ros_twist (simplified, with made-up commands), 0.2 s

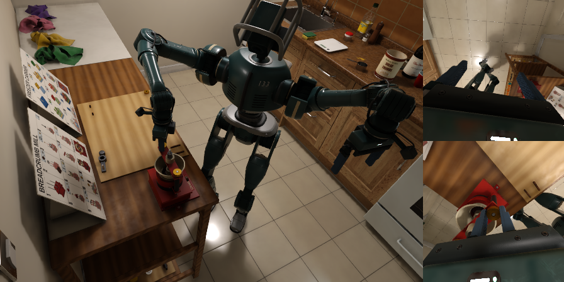R 490 -175 208, 0 0 -100, -92 -40 0, 27. L 438 432 433, 0 1 -100, 72 -69 0, 110. Base. Camera 1095 266 989, -66 -27 -71, -47 88 10

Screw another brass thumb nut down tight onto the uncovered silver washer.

right_twist: {linear: {x: 0.000, y: 0.000, z: 0.000}, angular: {x: 0.02, y: -0.04, z: -2.13}}
right_gripper: {position: 0.000}
left_twist: {linear: {x: 0.000, y: 0.000, z: 0.000}, angular: {x: 0.00, y: 0.00, z: 0.00}}
left_gripper: {position: 0.110}
cmd_vel: {linear: {x: 0.000, y: 0.000}, angular: {z: 0.00}}
